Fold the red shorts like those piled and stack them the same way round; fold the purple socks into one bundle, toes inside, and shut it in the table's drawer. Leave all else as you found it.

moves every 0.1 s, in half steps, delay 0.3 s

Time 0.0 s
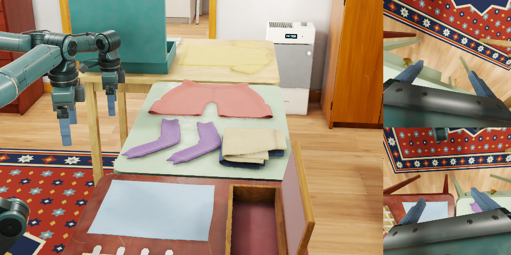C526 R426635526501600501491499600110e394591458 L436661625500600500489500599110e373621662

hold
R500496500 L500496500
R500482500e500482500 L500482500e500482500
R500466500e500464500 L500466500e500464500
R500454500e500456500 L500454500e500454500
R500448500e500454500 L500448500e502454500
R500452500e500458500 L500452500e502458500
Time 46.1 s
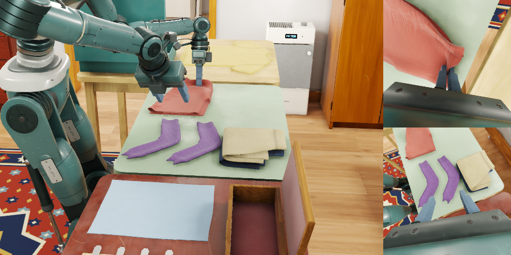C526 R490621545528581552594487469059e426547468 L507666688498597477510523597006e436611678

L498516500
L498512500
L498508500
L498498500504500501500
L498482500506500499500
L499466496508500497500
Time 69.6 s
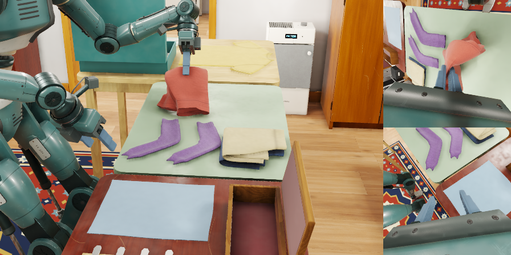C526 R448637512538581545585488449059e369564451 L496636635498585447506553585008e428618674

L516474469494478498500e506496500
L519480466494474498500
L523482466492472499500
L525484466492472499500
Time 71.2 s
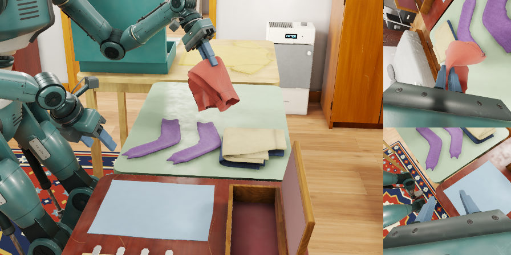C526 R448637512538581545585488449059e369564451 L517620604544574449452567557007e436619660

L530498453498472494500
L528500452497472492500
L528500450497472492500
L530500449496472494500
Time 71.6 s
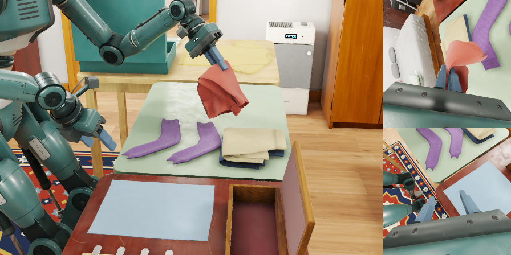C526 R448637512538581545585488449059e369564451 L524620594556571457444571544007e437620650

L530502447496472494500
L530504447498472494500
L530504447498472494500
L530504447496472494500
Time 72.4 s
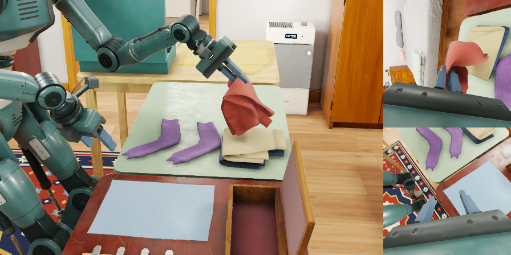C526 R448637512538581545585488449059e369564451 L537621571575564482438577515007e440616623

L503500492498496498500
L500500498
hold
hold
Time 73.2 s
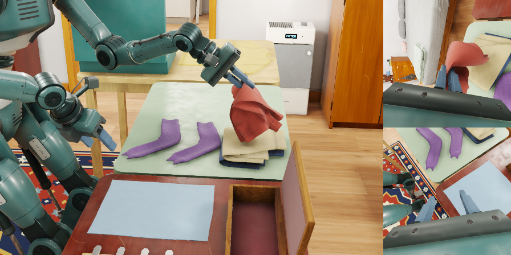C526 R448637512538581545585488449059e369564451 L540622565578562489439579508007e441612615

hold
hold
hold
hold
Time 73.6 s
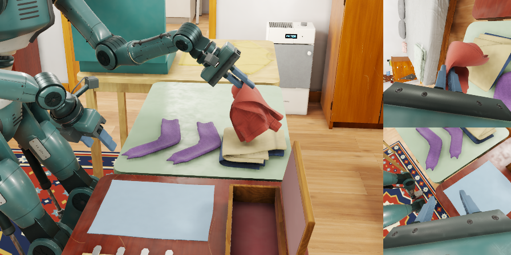C526 R448637512538581545585488449059e369564451 L540622565578562489439579508007e441612615

hold
L504498498
L508498493500502498500
L513496485500504496500
L516496479500506494500
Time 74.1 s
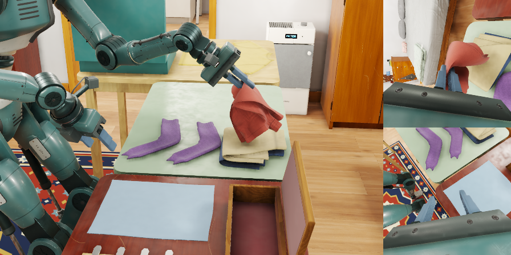C526 R448637512538581545585488449059e369564451 L540622565578562489439579508007e441612615

L520492474497506492500
L524494472497506492500
L526496470499508492500
L526496470499508492500
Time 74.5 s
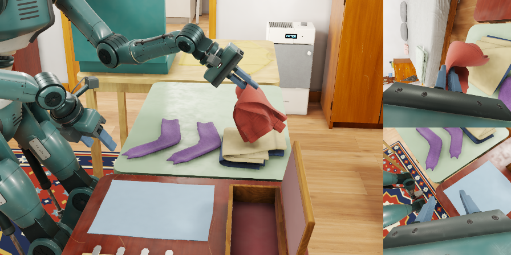C526 R448637512538581545585488449059e369564451 L543622562579560487441580510007e443610614

L526496470497508492500
L526498468497508492500
L529500466497508492500
L529502464498508494500
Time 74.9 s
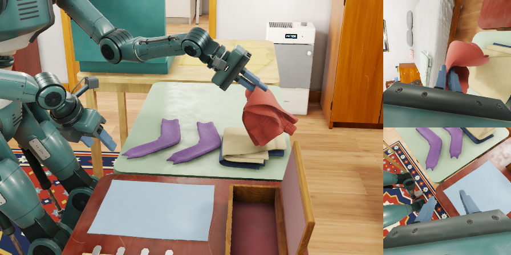C526 R448637512538581545585488449059e369564451 L549621555582554481447584512007e446604610

L526504468498508494500
L522508474497508492500
L511514485
L498520498
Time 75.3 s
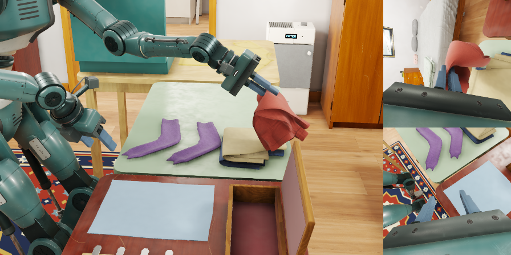C526 R448637512538581545585488449059e369564451 L555621549583551476451586514007e449597607

L489528509500500500500
L483534513500500502500
L479532518500496504500
L477524518500494504500e487534519
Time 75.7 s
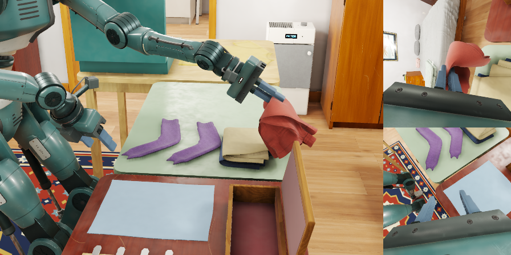C526 R448637512538581545585488449059e369564451 L557624545584548473455588515007e451593604

L475520520502494504500e486536521
L474520524502494504500
L474520524500494504500
L474518524500494504500
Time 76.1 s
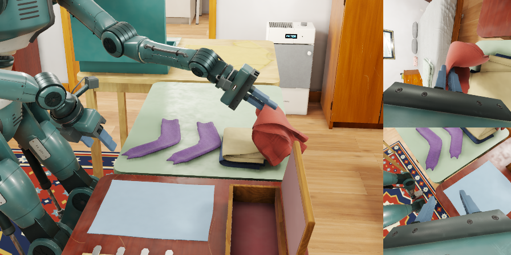C526 R448637512538581545585488449059e369564451 L553631549583550475452587514007e448601608

L476520522500494504500
L475524520500492504500
L475526520502492504500
L477524520502494504500
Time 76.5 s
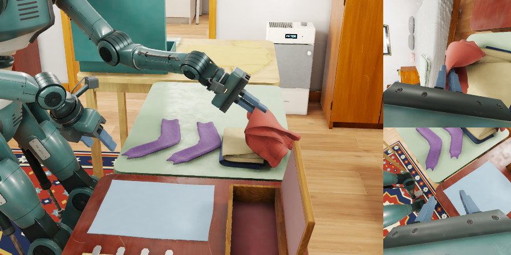C526 R448637512538581545585488449059e369564451 L547635554582553479449585513007e443609612

L481522518500494504500
L483520515500494504500
L487514509
L492510507500498502500
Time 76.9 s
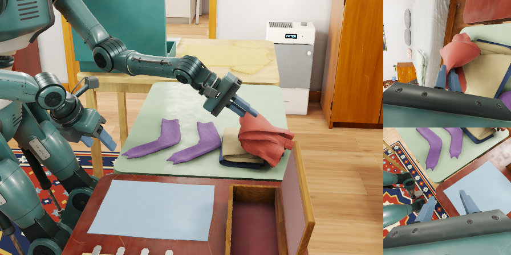C526 R448637512538581545585488449059e369564451 L542640558582555484446583511007e439614614

hold
hold
hold
hold
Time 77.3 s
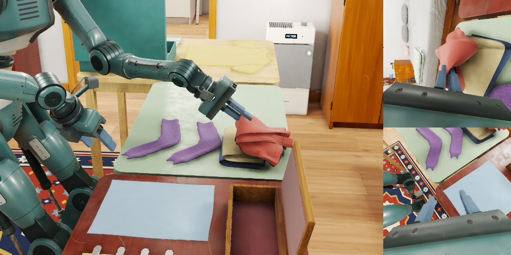C526 R448637512538581545585488449059e369564451 L539644560581557486444582510007e436616615

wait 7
L496502502
L494504506500498500500
L489508513500496502500
L485510515500494502500
L483514517500492502500
L481518518500492502500
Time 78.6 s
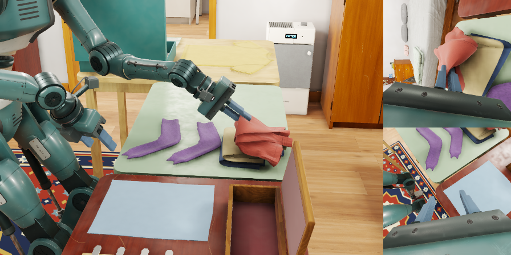C526 R448637512538581545585488449059e369564451 L539644561581557486443582510007e436617615

L483522517500492502500
L483526515500492502500
L487524511500492502500e492506505
L489522509500492502500
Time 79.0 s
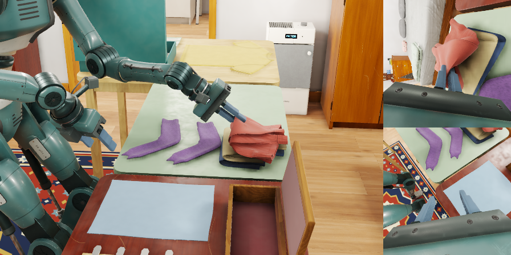C526 R448637512538581545585488449059e369564451 L535647564581559491442581507007e432620616

L494516506
L496512502500498502500
L498506500
hold
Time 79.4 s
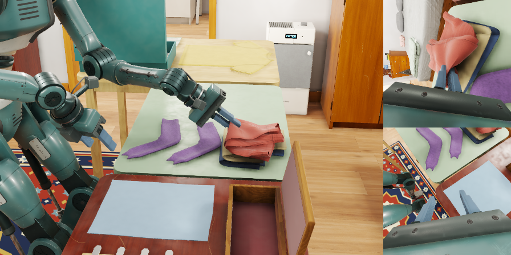C526 R448637512538581545585488449059e369564451 L532652567580560495441580504007e430621617

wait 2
L498502502
L496502506
L493506511500500502500
L491510513500498504500
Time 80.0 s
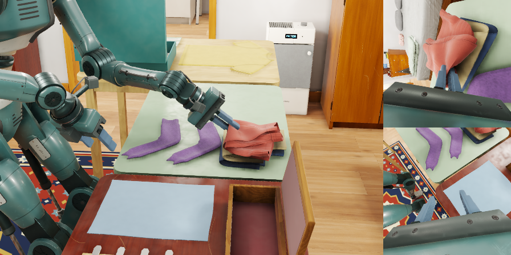C526 R448637512538581545585488449059e369564451 L532654567580560496440580503007e429622617

L489514511
L491514509
L493516509500500502500
L494516506
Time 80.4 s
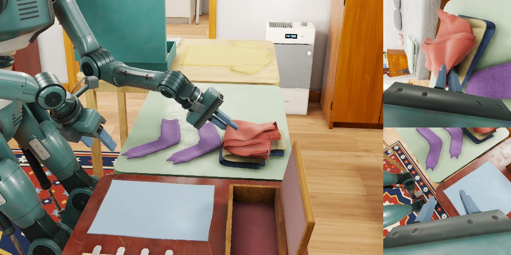C526 R448637512538581545585488449059e369564451 L530655569579561496439579503007e428623618

hold
hold
hold
hold
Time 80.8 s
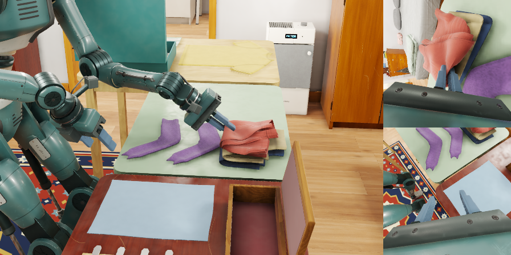C526 R448637512538581545585488449059e369564451 L529657571579561496439579503007e427624619

L500504498
L502500498498500502509
L504498500
L504498500500500500513
L504496500
L504500500500500502509
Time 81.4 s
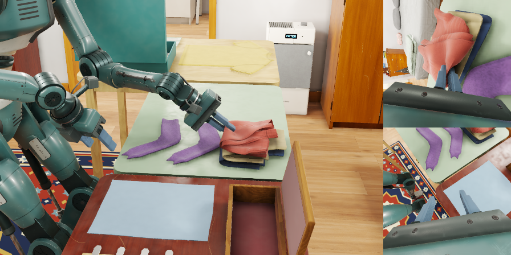C526 R448637512538581545585488449059e369564451 L529656571579561496439579503015e427624619

L504498500
L502500500
hold
hold
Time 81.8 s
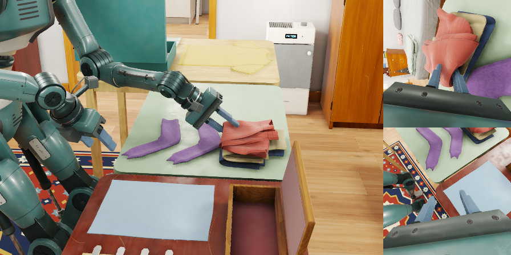C526 R448637512538581545585488449059e369564451 L530655571579561496439579503031e428623619

hold
L498500500
L492500501
L484500501
L478498502
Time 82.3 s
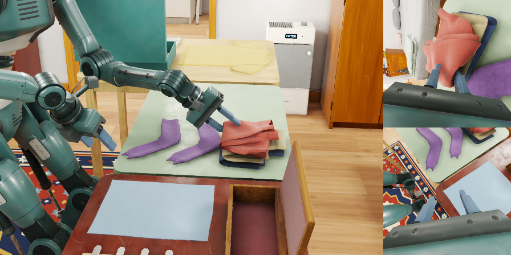C526 R448637512538581545585488449059e369564451 L530655571579562496438579503032e428623619

L472494502
L470492504
L470490506e481512514
L470488506e488510521
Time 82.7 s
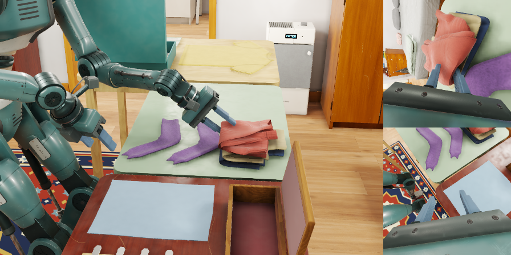C526 R448637512538581545585488449059e369564451 L527654571579562496438579503032e426625620

L474488506e489510519
L478490506e489508511
L484490503
L490494503
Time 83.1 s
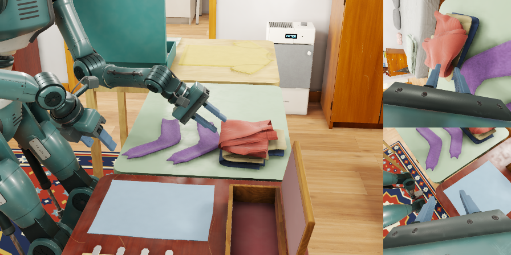C526 R448637512538581545585488449059e369564451 L520652572579562496438579503032e421628623

hold
hold
hold
hold
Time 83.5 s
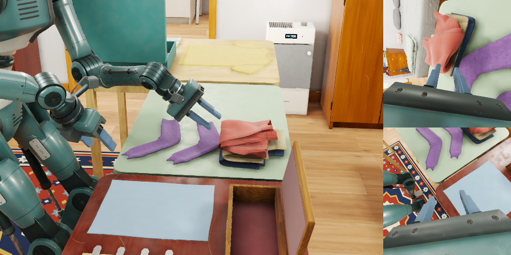C526 R448637512538581545585488449059e369564451 L517650573579562496438579503032e419629624

R502502504498498500500 L498498502500502502500
R507504508496494500500 L496496506502506504500
R515506513494488500500 L495494512505514508500
R522508520492482499497 L493490517505520512500
R526510526488478499500 L492486523505526516500
R528512528486476499500 L490486525505530518500
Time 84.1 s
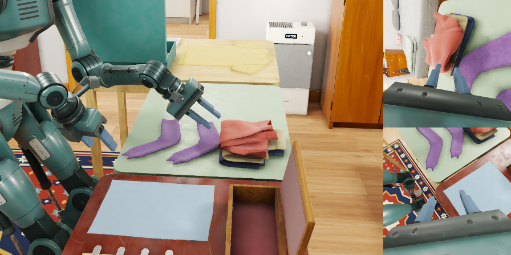C526 R448637513537582544586487451059e370565451 L517650574578563495437578505032e419629625

R530512530486476499500 L490488525508530519500
R530512528486474499500 L490490523508530519500
R530512528484474501500 L490492523507530517500e531488540
R530512528484474501497e566506519 L490494523507530517500
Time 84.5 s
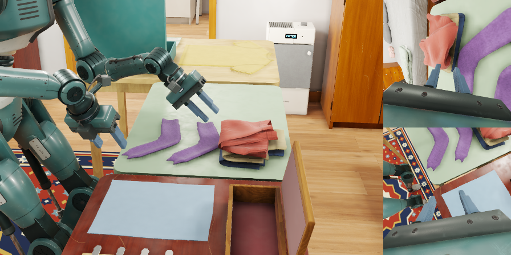C526 R454639518530585543593484466056e381568452 L515647578568571484432570520032e422629633

R530512528486474499500 L492496523508530519500
R530512528486476499497 L494498523508530519500
R530514528486476499500 L494500523507530517500
R530512528486476499500 L496500522509530515503
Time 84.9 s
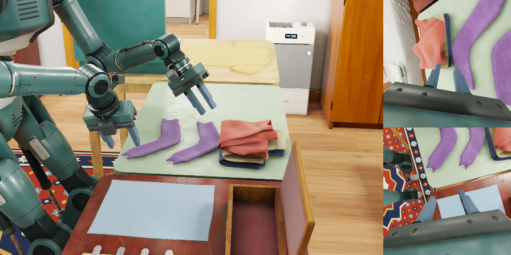C526 R461642525522590538597481487056e396571456 L512645583553581475430559540032e428627641

R530512528486474499500 L496502522513530513500
R530512528486474499497 L498504522515530511505
R530512526486474499500 L498506524517532509500
R532512526486476499500 L498506522517532509500
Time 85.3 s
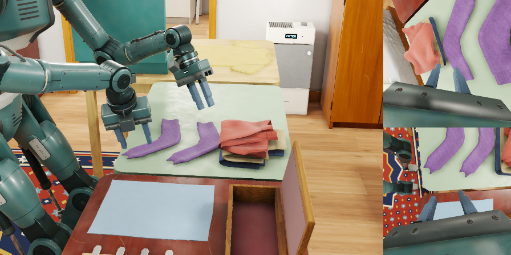C526 R467645531516594532598481507053e408573462 L511645588536588470434547559032e435623646

R532510528486476499500 L498508522515530509500
R532510528486474499500 L500510522515530509504
R532512526486474499500 L500512522517530509500
R532512526486476499496 L502512522517530507500
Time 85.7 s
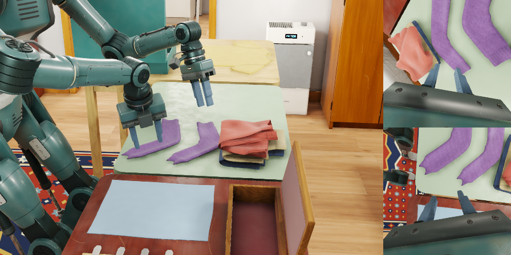C526 R474647537511596524594482528050e420574470 L510646593522594474448534578037e440618648

R532512528486476499500 L502514520515532507500
R532510528486476499500 L502516520515530509504
R530508524486478499500 L501516518515528509500
R525508518488480499500 L503514514513524507500
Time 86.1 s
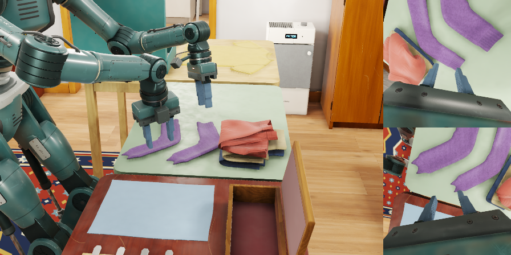C526 R482650543507599514586487550046e432575483 L511649598510598483468520593041e446613650

R517506513492486501500 L503510510508516503500
R509504509496492500500 L500506506506510502500
R504502506 L500502504
hold
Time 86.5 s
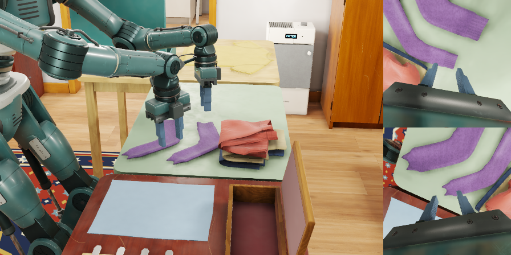C526 R488652548505600506578492563046e437575491 L511652602502600491485509598045e449610649

R500500500
hold
R500500500500500500496 L500500500
R506496502502500496500 L500500504
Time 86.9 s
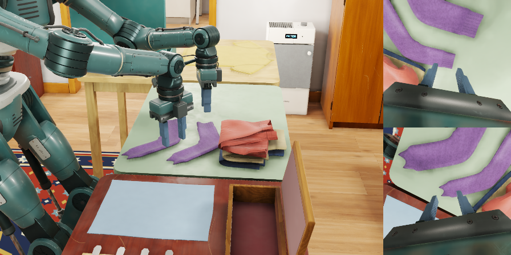C526 R489653549505600505575493565046e438575494 L511653603501600493489507599045e450609648

R512492505506500494490 L501500512
R523488510511500487500 L500498522
R533486517517500483485 L498498530
R542486523520500478500 L499496538
R550486526524500474487 L499496544
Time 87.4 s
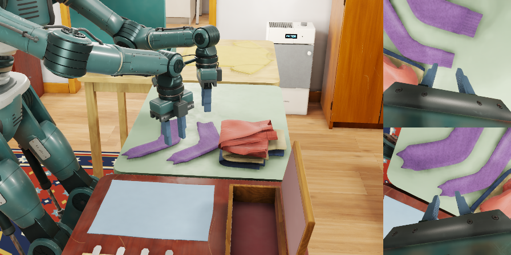C526 R490652550508600506575490565033e438575493 L511653604501600493489507599045e450609649

R554492528522500474500 L500496546
R554500528518500478497 L502496546
R555508532517500481500 L502496548
R555514534515500483495 L500496546
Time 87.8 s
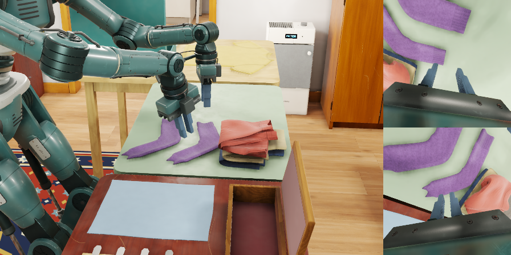C526 R499649554523595521572469562011e436577491 L511652612501600493489507599045e448609655

R551518532513500485500 L499496540
R544520527511500487500 L501496534
R534516519507500489500 L500498524
R521510512506500494500 L501500516
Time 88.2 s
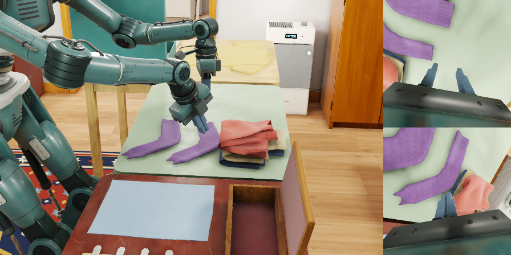C526 R513650562538586533565450557000e437583497 L511651623501600493489507599045e446609663

R508504505 L500500506
hold
hold
hold
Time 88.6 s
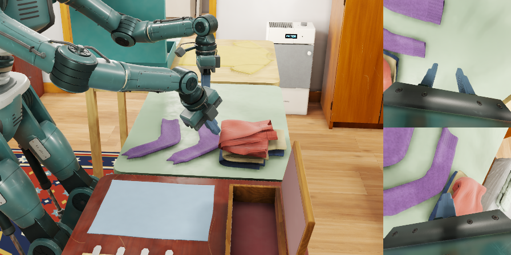C526 R519653565543582538562443554000e438586501 L511650628501600493489507599045e445609665

R502502500 L500500500
R504504500
R506510502
R510512501
R512512503
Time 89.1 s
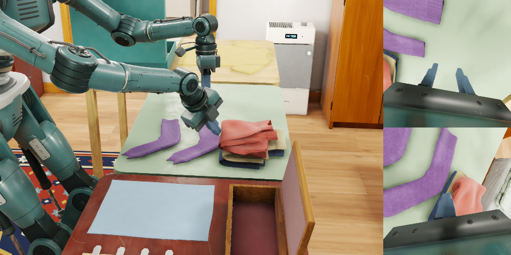C526 R519654565543582538562443554000e438586502 L511650628501600493489507599045e445609665

R514510505
R515510507
R513506509
R513506513
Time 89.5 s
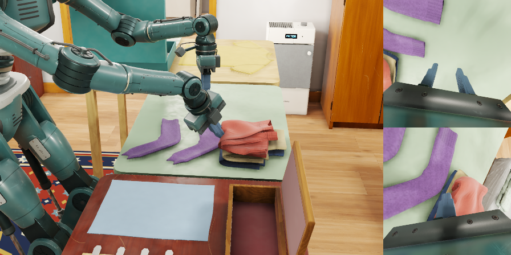C526 R521656566543582538562443554000e438588504 L511650628501600493489507599045e445609665

R513504517
R511502517
R510502519
R508502519
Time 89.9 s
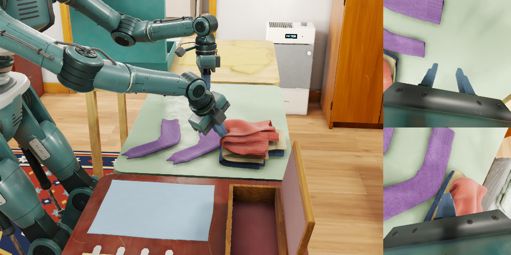C526 R524658568543582538562443554000e440589510 L511650628501600493489507599045e445609665

R508502521
R506502522
R504500522
R502498520
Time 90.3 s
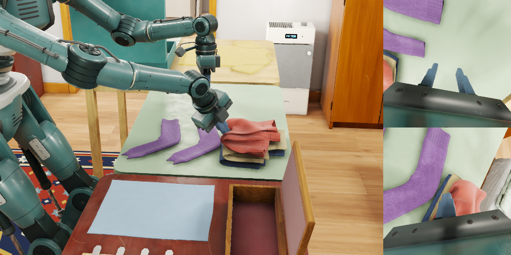C526 R526658572543582538562443554000e441589515 L511650628501600493489507599045e445609665

R502498520
R503498518
R501500516
R501500510
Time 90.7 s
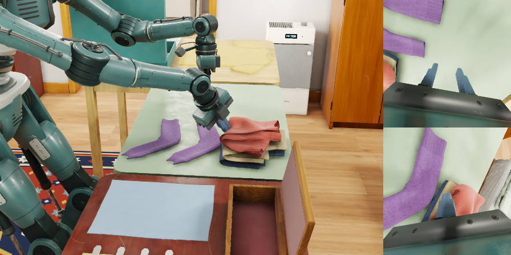C526 R527658576543582538562443554000e441589520 L511650628501600493489507599045e445609665

R500500506
hold
hold
hold
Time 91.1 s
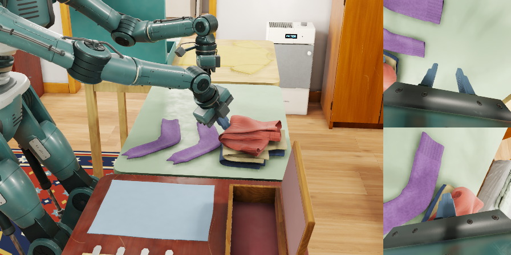C526 R527658579543582538562443554000e442589523 L511650628501600493489507599045e445609665

R500500500
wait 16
R496498498
R492498497
R485496491
R479494490
R477492486500504498500
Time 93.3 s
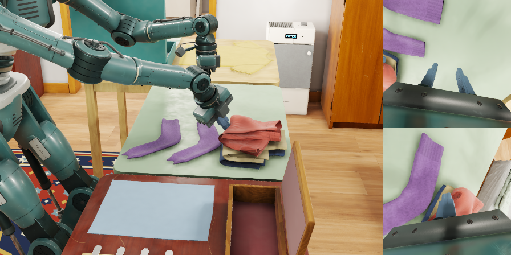C526 R527658579543582538562443554000e442589522 L511650628501600493489507599045e445609665

R477490486502508498510
R479490486502516496509
R481490485503526492515
R483492487505530490500e491496467
